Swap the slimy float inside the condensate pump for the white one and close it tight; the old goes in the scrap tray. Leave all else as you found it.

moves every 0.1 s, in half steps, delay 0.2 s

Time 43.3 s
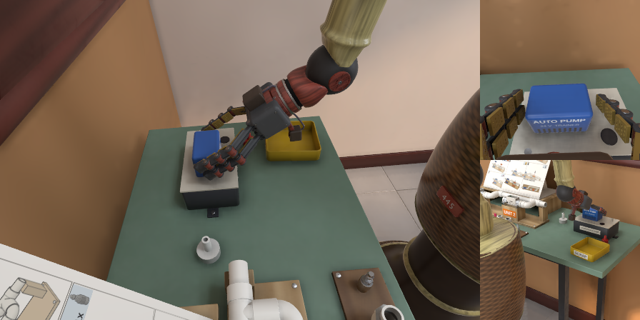C545 R477591352417555494493500600110e564454350

R500498500499500502460
R500496500499500502460
R503498500500500500460
R503496500500500500490
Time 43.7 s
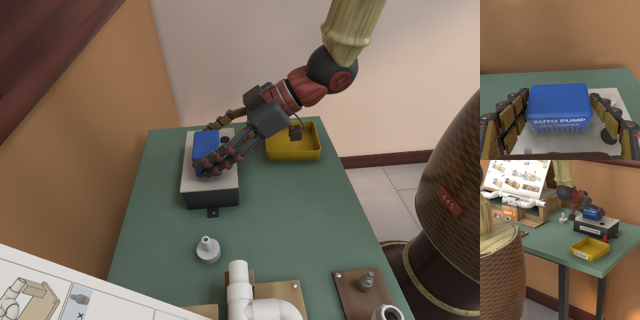C545 R477591352417555494493500600085e564454350

R503496500500500500490
R503496500500500500490
hold
R503492500
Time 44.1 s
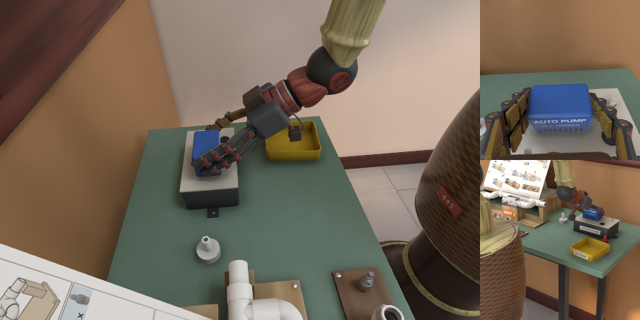C545 R477591352417555494493501600084e564454350

R502486501
R502474501
R502460501
R507450498
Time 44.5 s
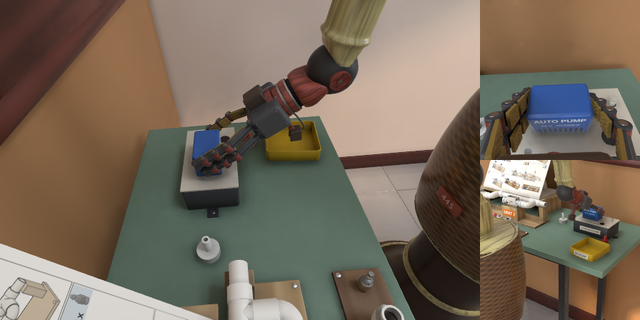C545 R477590352417555494493501600084e565452350

R515446492
R537452479
R556462466
R578478454
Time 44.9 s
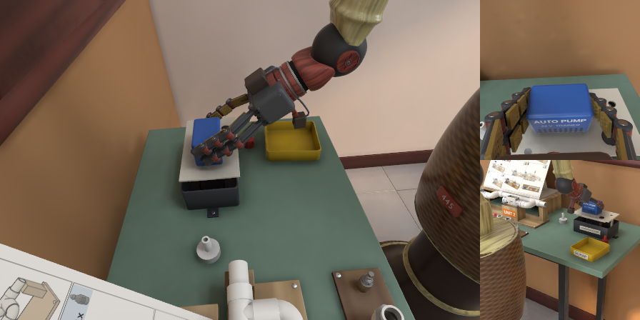C545 R480581350417555494493501600084e572445348

R588488447
R595496442
R595498442
R587504449
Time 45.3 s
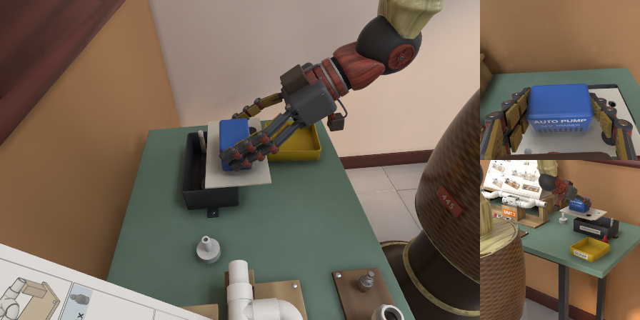C545 R497579340417555494493500600084e580440341

R575514457
R553532469e471526475
R531548482e449546482
R514564493
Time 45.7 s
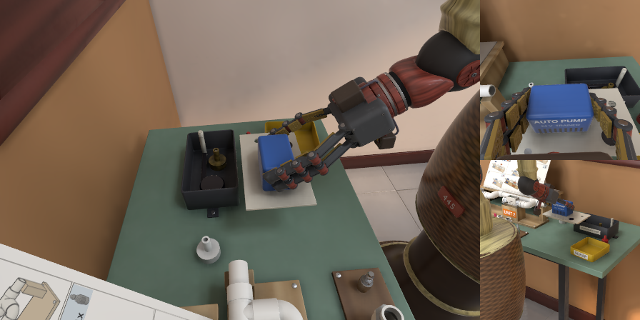C545 R512582330417555494493500600084e581441335

R506572500
R506566502
R506558502
R506542502
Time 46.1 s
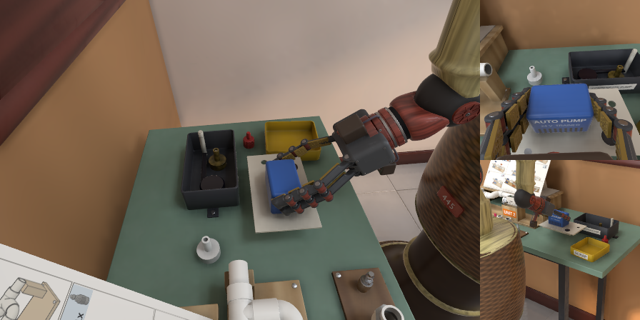C545 R513597329417555494493501600084e569455334

R504530501
R504514501
R504506501
hold
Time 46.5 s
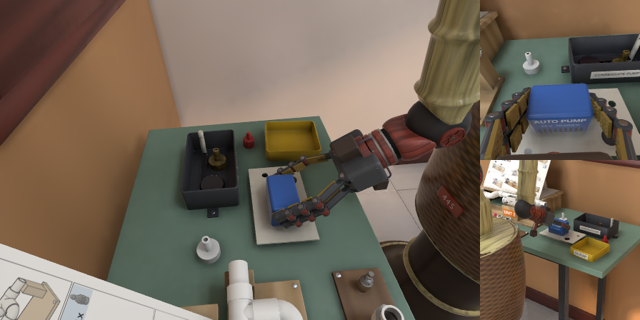C545 R514605329417555494493501600084e564463334

R502496501
hold
hold
hold
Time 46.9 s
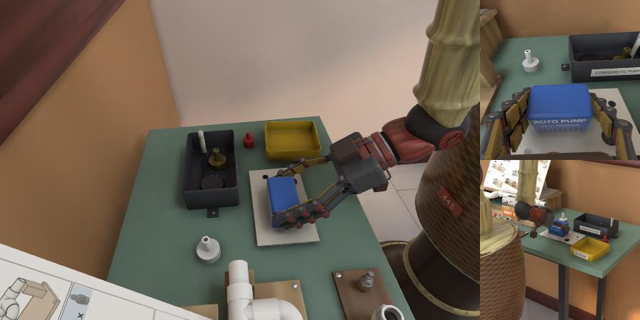C545 R514605329417555494493501600084e564464334

hold
R503496503
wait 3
R502496501500500500523
hold
R500494503
R503490503
R506480502
R510468501
